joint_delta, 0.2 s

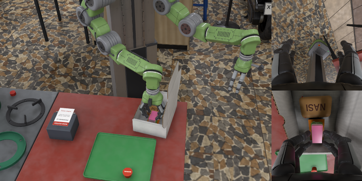R joints -21 -39 79 55 40 -118 9, 398 -74 86, 0 0 -100, 61 79 0, 33, tips 18 -24 147, 18 25 147, -18 25 147, -18 -24 146. L joints 30 -31 83 52 133 130 -133, 405 386 145, 1 0 -100, 57 -82 0, 126, tips 18 74 147, 18 -74 147, -18 -74 147, -18 74 147. Torso joints 843. Base. Camera 1348 -449 1179, -70 22 -68, 33 94 -4

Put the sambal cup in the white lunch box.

R526507536495534441458519t500488500i500510500m500511500r500489500 L500501500500500500500500 B500500500
